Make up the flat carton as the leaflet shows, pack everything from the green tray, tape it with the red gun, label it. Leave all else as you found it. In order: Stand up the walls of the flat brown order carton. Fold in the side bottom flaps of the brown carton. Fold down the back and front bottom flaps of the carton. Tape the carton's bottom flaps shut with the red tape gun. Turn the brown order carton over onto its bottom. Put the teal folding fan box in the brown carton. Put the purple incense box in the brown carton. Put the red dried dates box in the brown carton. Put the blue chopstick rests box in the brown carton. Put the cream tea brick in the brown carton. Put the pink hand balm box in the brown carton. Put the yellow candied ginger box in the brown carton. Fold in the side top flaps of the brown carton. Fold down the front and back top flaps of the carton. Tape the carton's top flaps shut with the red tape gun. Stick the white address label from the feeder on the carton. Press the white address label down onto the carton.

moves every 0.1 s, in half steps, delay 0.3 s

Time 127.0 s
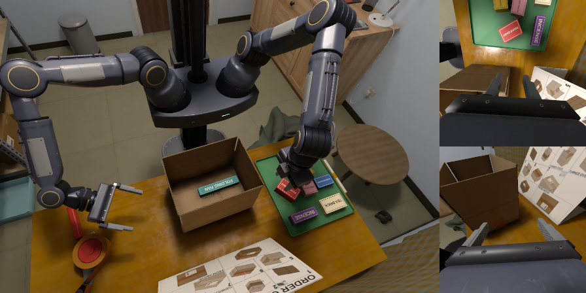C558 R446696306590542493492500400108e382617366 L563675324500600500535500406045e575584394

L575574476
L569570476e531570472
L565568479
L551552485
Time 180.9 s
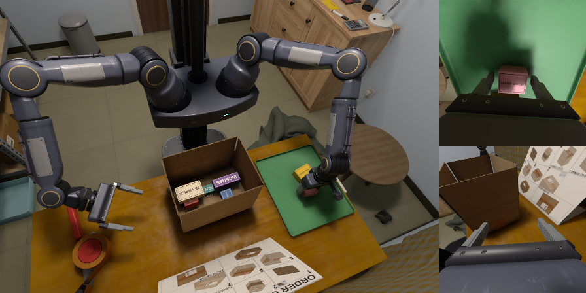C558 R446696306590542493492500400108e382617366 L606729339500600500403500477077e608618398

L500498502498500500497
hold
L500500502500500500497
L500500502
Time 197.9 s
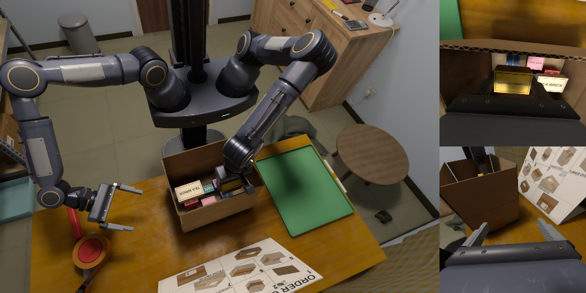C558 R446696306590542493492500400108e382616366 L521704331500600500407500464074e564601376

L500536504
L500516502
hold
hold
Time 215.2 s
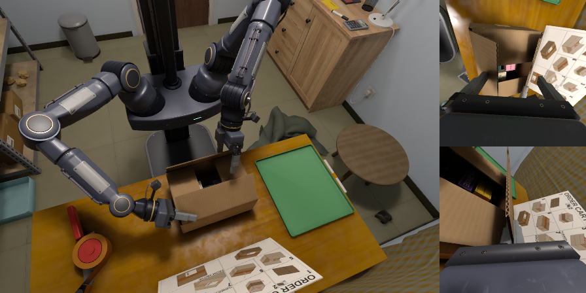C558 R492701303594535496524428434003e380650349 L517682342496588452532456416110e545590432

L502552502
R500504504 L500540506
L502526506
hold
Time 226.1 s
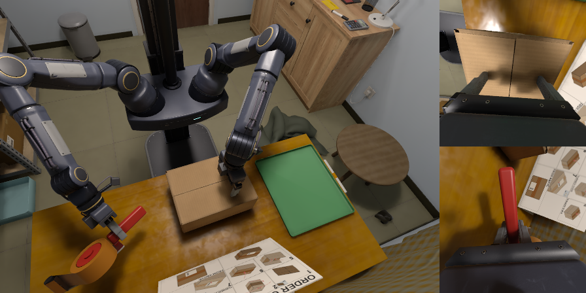C558 R437701287551569449558429461022e369619371 L519702337492600497536500407109e548609405

R524472505503522472500
R522472507503522472500
R520470507504522470500
R518470507504520470500
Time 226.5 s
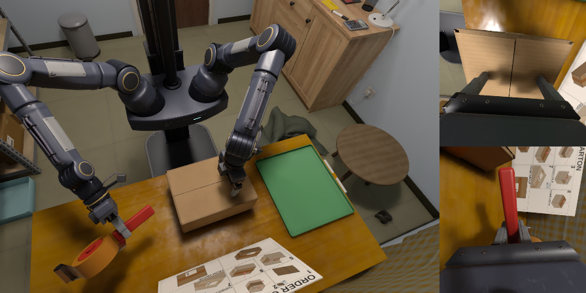C558 R443695288557558441530419449022e367619373 L519702337492600497536500407109e548609405

R518472507504518470500
R516472509504520470500
R515472509505520472500
R513472509507518472500
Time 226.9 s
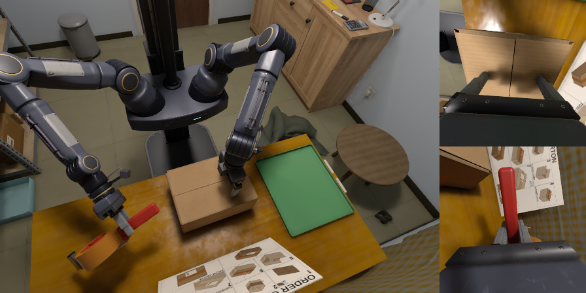C558 R447689289559547434501418443022e364621374 L519702337492600497536500407109e548609405

R511472509506516470500
R509472512504516470500
R507472512504518470500
R505472512506518470500e488516503
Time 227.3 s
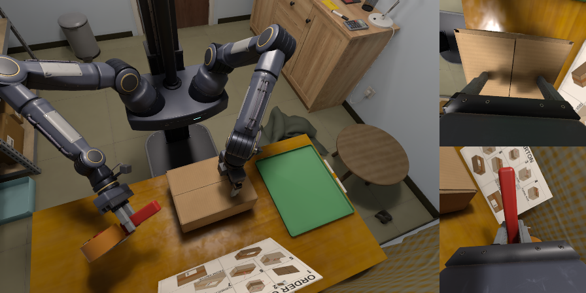C558 R450683290559537428474425440022e361625375 L519702337492600497536500407109e548609405

R505472512506516468500
R505472514506514468500
R501474514506516468500
R499476514506516470500
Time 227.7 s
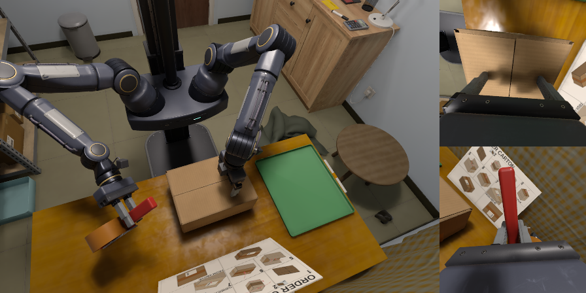C558 R451678293557527422448438441022e357630376 L519702337492600497536500407109e548609405

R497476514506514470500
R497476514506514468500
R495476514506514468500
R493476516504514468500
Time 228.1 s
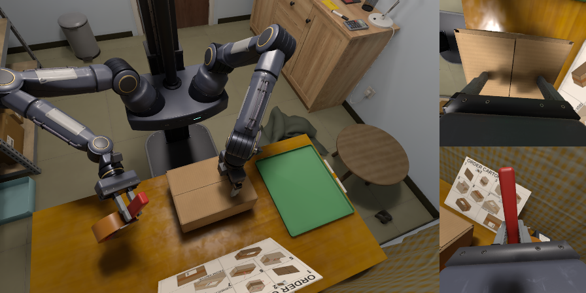C558 R450673295553518417428458445022e352638376 L519702337492600497536500407109e548609405

R491476518504514466500
R491478518504514468500
R491478518504512468500
R489480521506512466500
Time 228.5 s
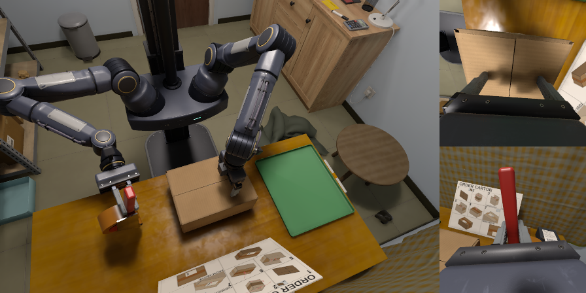C558 R448668299547509412414482452022e349648377 L519702337492600497536500407109e548609405

R489482521506514464500
R501494522503512472500e509546484
R519514521501506482500e519550471 Le502506498
R525520517501502490500
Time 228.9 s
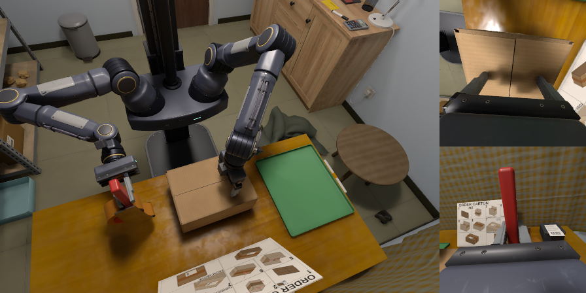C558 R446665302540503409409504460022e347656377 L519702337492600497536500407109e548609405

R515510509
hold
R502498502500500500500
R502498502
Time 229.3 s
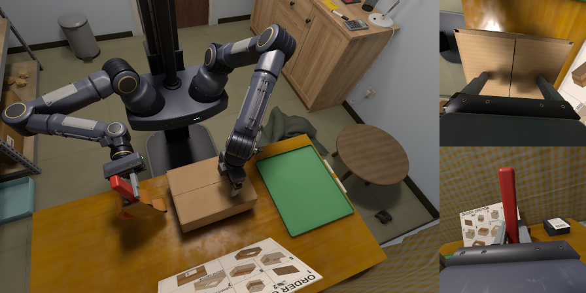C558 R448667306536499407408517464022e350667373 L519702337492600497536500407109e548609405

hold
R512500505
R531504512
R541504516
R535502514
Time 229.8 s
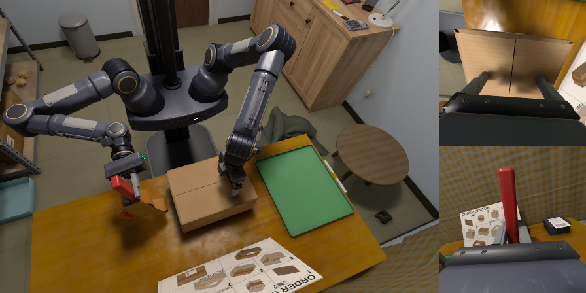C558 R449668306536500407408517464022e351668371 L519702337492600497536500407109e548609405

R523498511
R512494507
R510486505
R510474505502498498500
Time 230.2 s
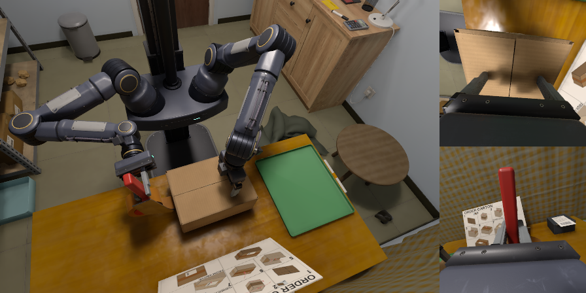C558 R456669308536500407408515465022e357669365 L519702337492600497536500407109e548609405

R512464507500498498500
R512462507500498498500
R512460507500498500500
R514458507498498500500
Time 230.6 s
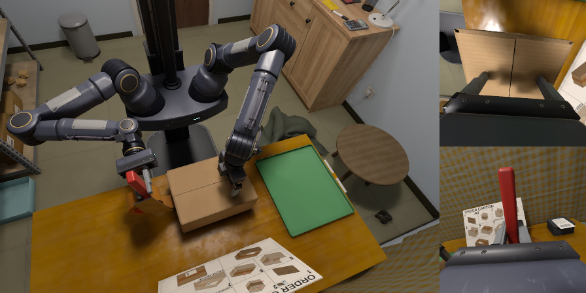C558 R457666309536500407407513465022e358666364 L519702337492600497536500407109e548609405

R514460507498498500500
R514460507498500500500
R516462507498500502500
R520466509498498502500
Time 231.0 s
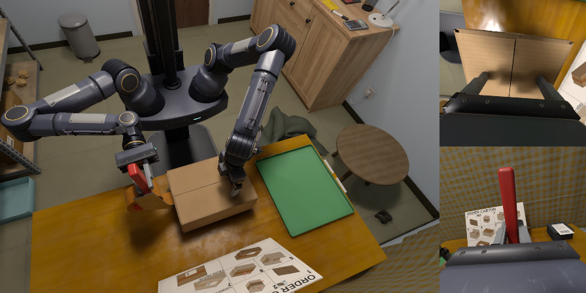C558 R459658309536500407407509464022e360658362 L519702337492600497536500407109e548609405

R525474511496498506500
R531482512495500512500 L502514506
R537492516495500514500
R539496518493500512500
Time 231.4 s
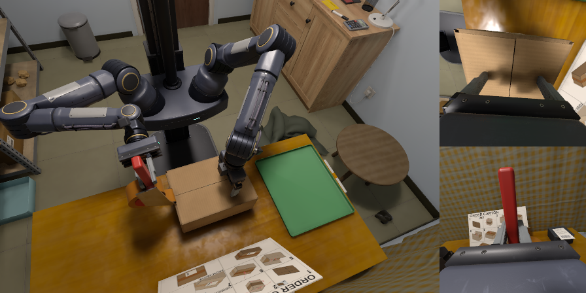C558 R463651311536500407407504464022e364650360 L519702337492600497536500407109e548609405

R529498515495500510500
R514498507
hold
hold
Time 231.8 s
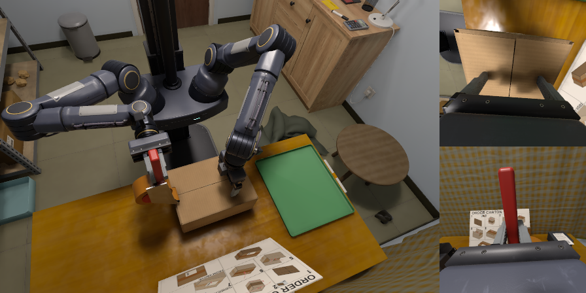C558 R470650314536499407407495464022e373645355 L519702337492600497536500407109e548609405

R514498507498500502500
R529498513498500506500 L502508504
R537498516496500508500 L504474500498500500500
R539498516497500510500 L506436492496500498500
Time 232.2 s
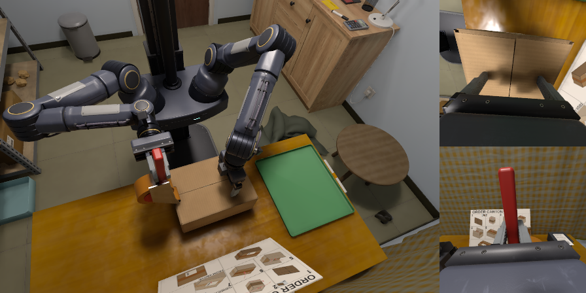C558 R472650315536500407407494464022e374645354 L519702337492600497536500407109e548609405

R537498518497500510500 L509414472490500497500
R537498518495500510500 L514416453484500495500
R537498516497500510500 L519422443482500493500
R539500518497500510500 L521424441482500493500
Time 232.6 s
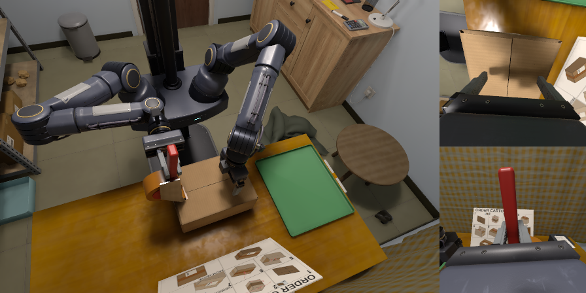C558 R480650318536500407408486464022e385642349 L520691334494600493536496407110e547605408

R551502523493500518500 L519424441482500493500e492500492
R563506527489500527500 L519424441482500493500e491504488
R572510530488498531500 L521424441482500493500
R576516532488498533500 L519422441482500493500
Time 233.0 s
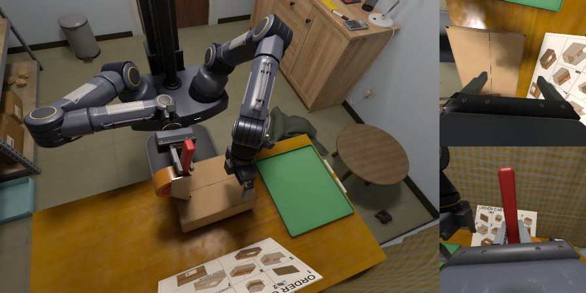C558 R489650321536500407410476465022e397638346 L524674320499598480535481408110e544604408

R576520532488500533500 L517424441482500493500
R574524530488500533500 L517430447482500493500
R572530530488500533500 L510456467488500495500
R570532530488500531500
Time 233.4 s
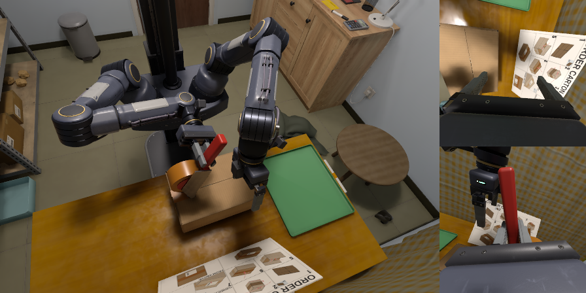C558 R505653327536500407419450469022e418634345 L528657307503594467534468412110e540605404

R572536530490498531500
R572540530490498531500
R574544532488500531500
R572542530489500527500e583528526
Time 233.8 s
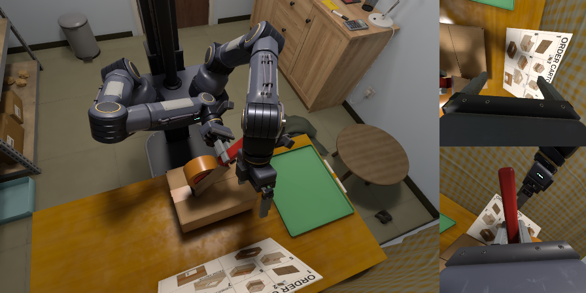C558 R519659333536499407434429475022e434633347 L530652303506592462533462414110e538606402

R561528527495500516500
R547512522 L498498502
R543502520
R541500518 L494504504
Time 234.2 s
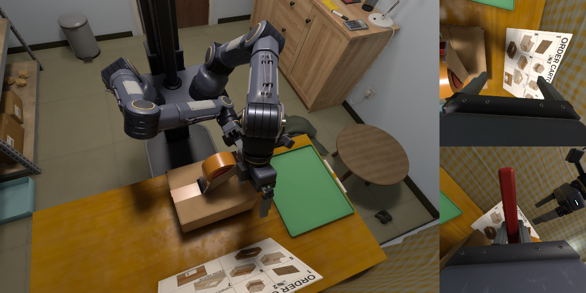C558 R537668340536500407455413483022e457637354 L530652303506592462533462414110e538605402

R541498518 L473530519508500504500
R541500518 L450558539514500505500
R541500518 L438572547516500507500
R539500520 L440570547518500507500e502506496
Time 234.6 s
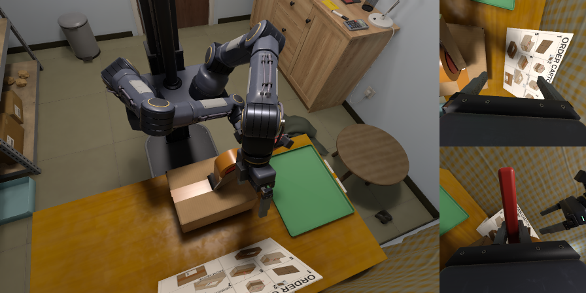C558 R545669343536500407455412483022e463639358 L529653303505593462534463413110e538605403

R541500518 L440570547518500507500e499512490
R541500518 L438572547518500507500e497512488
R539498518 L440570547518500507500
R541498518 L438570547518500507500
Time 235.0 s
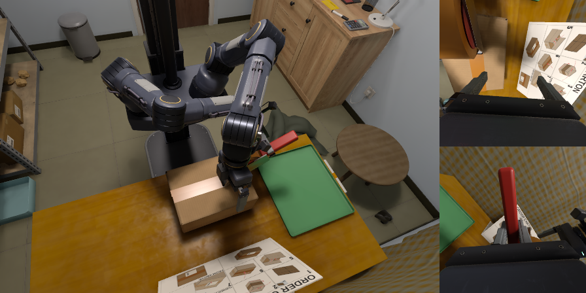C558 R556669347536500407456412483022e473641364 L515671314500597477535479409110e538605402

R539498518 L438572547516500507500
R533496516 L442568543516500507500
R527492513504498492500 L458562532512500503500
R523490511503498490500 L475556519506500502500
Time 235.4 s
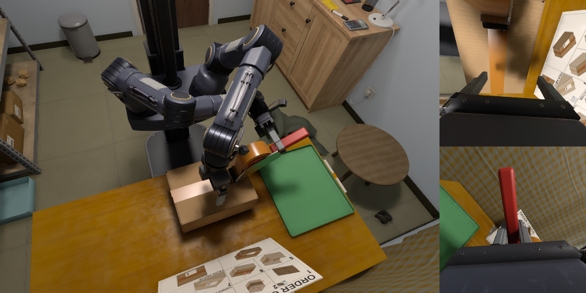C558 R564669350536500407455412483022e478643369 L503685323495599489536491407110e537607400

R521488511503500490500 L489550511504500502500
R518488509503500490500 L496542504e507522484
R510492505 L498524502
hold
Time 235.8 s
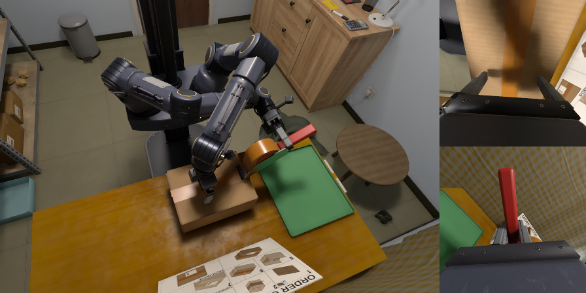C558 R571667353536500407453414481022e482645374 L495699329492600496536499407110e534611396

hold
R506498504
R514496507502500496500
R518494509502500494500
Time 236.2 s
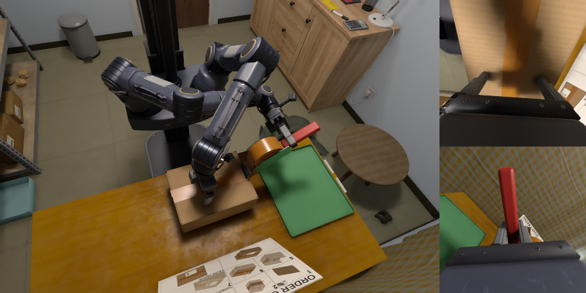C558 R573666354537500407450415481022e484645376 L495702329492600497537500407110e535613394

R514492507
R506496506
R498502502500500500500
R492508498
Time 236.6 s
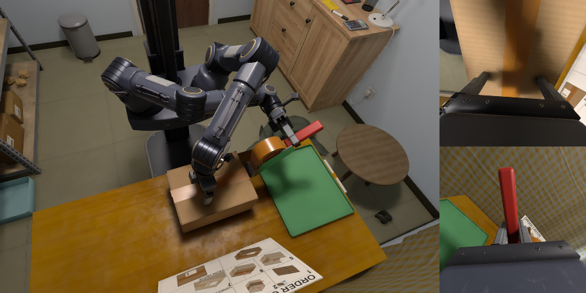C558 R577666355536500407447418479022e486646379 L495702329492600497537500407110e535613394

R488510497500500498500
R484510495500500498500
R482510495
R486516497500500500500
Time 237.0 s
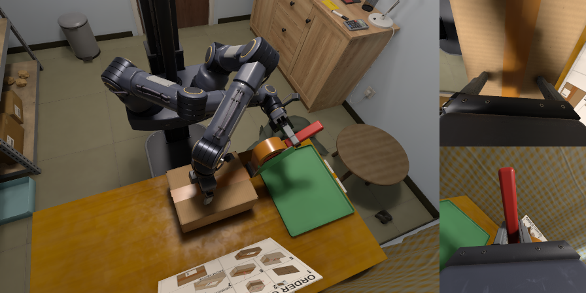C558 R576668355536500407446419479022e486648378 L495702329492600497537500407110e535613394

R490524497498500502500
R492526496498502502500
R492526496498502502500
R492528498498500502500
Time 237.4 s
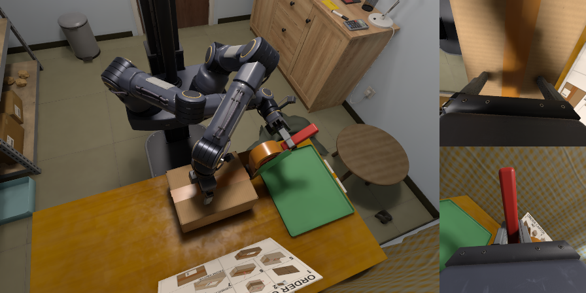C558 R574672354537500407443421477022e485649376 L495702329492600497537500407110e535613394

R492524498
R494514498498500504500
hold
hold
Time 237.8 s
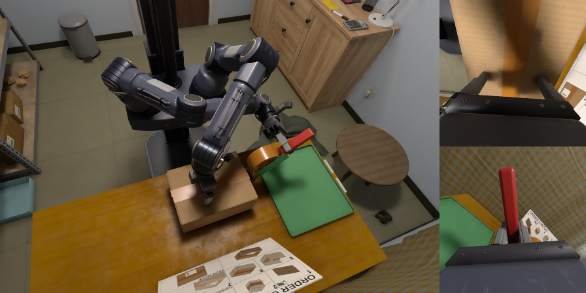C558 R573679354537500407441422477022e486653376 L495702329492600497537500407110e535613394

hold
R512490507
R531482514 L500504500
R537454518496500508500 L502470496498500500500
R531430514495500512500 L507432488496500498500
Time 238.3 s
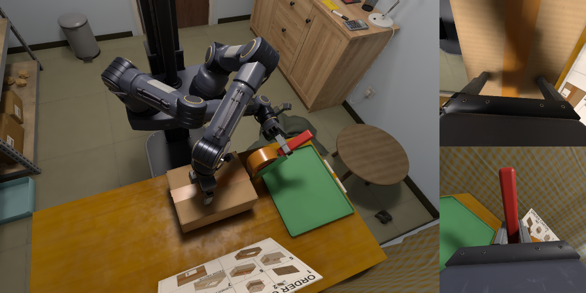C558 R573680354536500407442422477022e486654377 L495702329492600497537500407110e535613394

R516424509493500518500 L517414471490502497500
R496440504491500522500 L526418455484500495500
R459464486493500516500e470474462 L533424446482500493500
R424488470494500508500e446476431 L533426446482500491500
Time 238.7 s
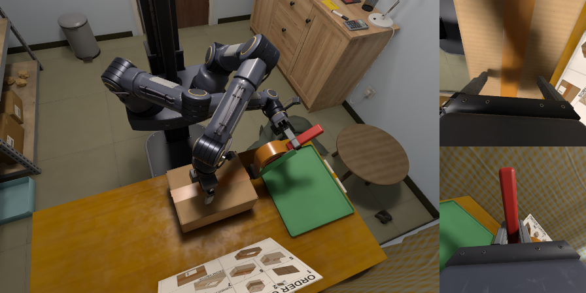C558 R581669357536500407447418480022e490648384 L497693327493600495536497407110e534609397

R404498461496500504500 L533426442482500491500
R400500463 L531424446482500493500
R400500463500500502500 L533424446482500493500
R402498463 L533426446482500493500e491510486
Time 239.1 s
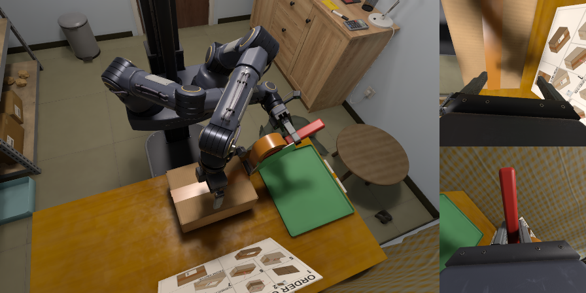C558 R571663353536500407456412483022e480642372 L505676315498598481536483408110e533607399

R398498461 L535426444482500493500e489516483
R398498463 L531430450484500493500e485516481
R398498461 L519454471490500495500e487512487
R400498463
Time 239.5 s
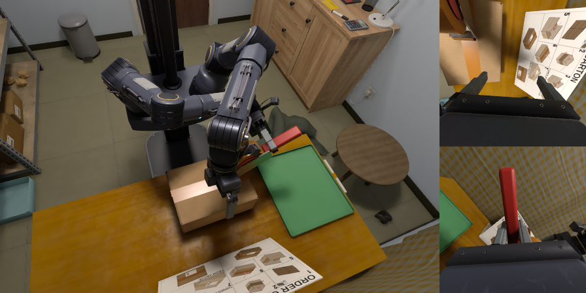C558 R549663345537500407456412483022e463636359 L512660303503595468534469411110e531608397

R400500463
R400498463
R400498463
R400498463e397484487
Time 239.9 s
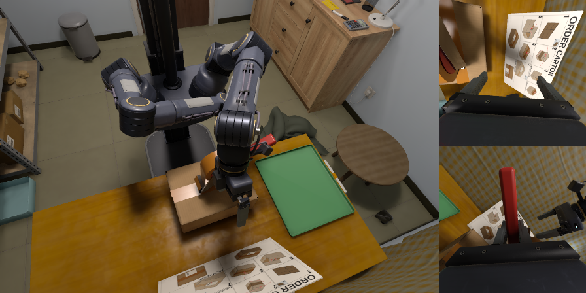C558 R528663336537500407456412483022e444631351 L516652297505593463533463413110e529609395

R402498463
R408498467
R443498481 L500498502
hold
